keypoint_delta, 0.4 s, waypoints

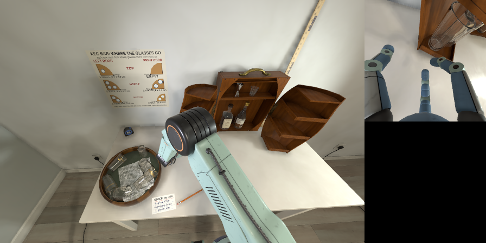R 3 701 502, 34 62 70, 89 2 -45, 60, tips 0 -77 147, 18 10 147, -15 9 147. Base. Head -3 43. Camera 784, 0 68 73, 100 0 0

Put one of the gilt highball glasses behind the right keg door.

R365478510475535468450563451i500500500m500500501 B500500500
